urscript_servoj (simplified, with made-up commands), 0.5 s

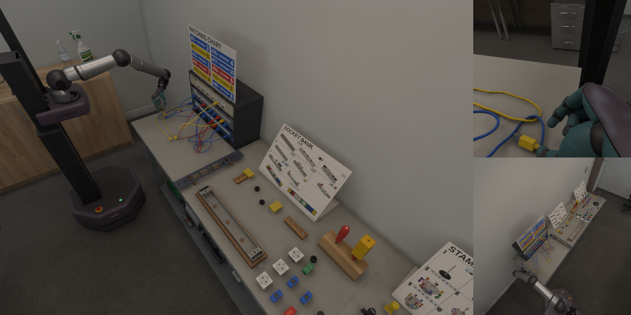R joints -1 82 18 47 140 -102 34, 566 -45 833, 1 -61 -79, -100 -1 0, 14, tips 15 27 124, 15 68 125, 7 43 74, -10 40 66, -21 39 59. Torso joints 734. Base. Camera 161 -1588 1842, 40 59 -70, 84 -55 2
servoj([-0.0199, 1.4343, 0.3200, 0.8156, 2.4481, -1.7724, 0.5989])
rq_move(218)
set_thumb([0.015, 0.027, 0.124])
set_index([0.015, 0.068, 0.125])
set_middle([0.007, 0.043, 0.074])
set_ring([-0.010, 0.040, 0.066])
set_little([-0.021, 0.039, 0.059])
set_torso([0.734])
set_base([0.000, 0.000, 0.0000])

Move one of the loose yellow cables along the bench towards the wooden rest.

servoj([-0.0087, 1.3642, 0.2998, 0.9910, 2.3844, -1.5799, 0.6816])
rq_move(255)
set_thumb([0.016, 0.041, 0.121])
set_index([0.017, 0.054, 0.122])
set_middle([0.007, 0.043, 0.071])
set_ring([-0.010, 0.040, 0.063])
set_little([-0.021, 0.039, 0.057])
set_base([0.000, 0.000, 0.0001])
